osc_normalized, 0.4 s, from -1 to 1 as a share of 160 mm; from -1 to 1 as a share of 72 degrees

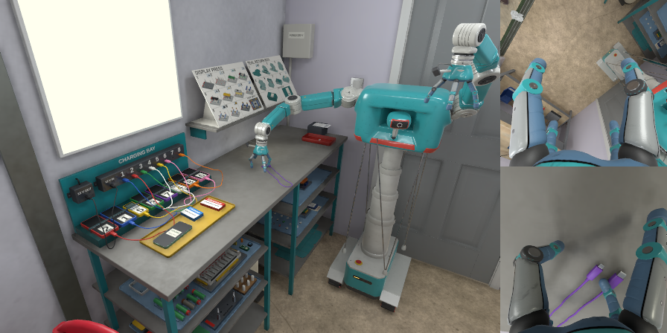R 470 -606 16, 6 -5 -100, -76 65 -8, 76, tips 0 -45 123, 96 0 108, 0 45 123, -96 0 109. L 538 218 488, 0 -1 -100, 0 -100 1, 126, tips 0 73 123, 73 0 123, 0 -73 123, -73 0 123. Base. Camera 1786 236 741, -75 -51 -42, -56 83 -2

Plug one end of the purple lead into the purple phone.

[-0.074, 0.048, -0.008, 0.000, 0.000, 0.000, -0.21, 0.000, 0.000, 0.000, 0.000, 0.000, 0.000, 0.000, 0.000, 0.000, 0.000, 0.000, 0.000, 0.000, 0.000, 0.000, 0.000, 0.000, 0.000, -1.00, 0.000, 0.000, 0.000, 0.000, 0.000, 0.000, 0.000, 0.000, 0.000, 0.000, 0.000, 0.000, 0.001, 0.000, 0.001]
